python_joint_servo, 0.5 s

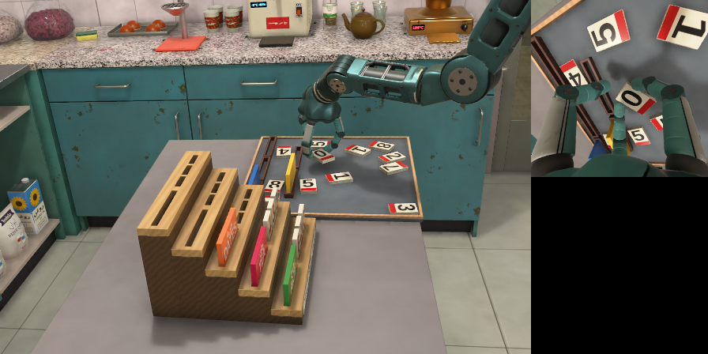R joints 15 17 73 -27 -44 -144, 556 -179 48, 17 -13 -98, -76 61 -21, 37, tips 0 -24 151, 25 15 152, -24 14 152. Torso joints 833. Base. Camera 179 1066 644, 34 -82 -46, -93 -35 -6
arm.servo_j([0.267, 0.303, 1.272, -0.477, -0.763, -2.522])
arm.gripper.move(0.037)
arm.move_thumb(0.000, -0.024, 0.151)
arm.move_index(0.025, 0.015, 0.152)
arm.move_middle(-0.024, 0.014, 0.152)
torso.move(0.833)
base.move(0.000, 0.000, 0.000)

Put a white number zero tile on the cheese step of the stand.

arm.servo_j([0.118, 0.054, 1.667, -0.788, -1.404, -1.956])
arm.gripper.move(0.022)
arm.move_index(0.021, 0.013, 0.150)
arm.move_middle(-0.019, 0.011, 0.151)
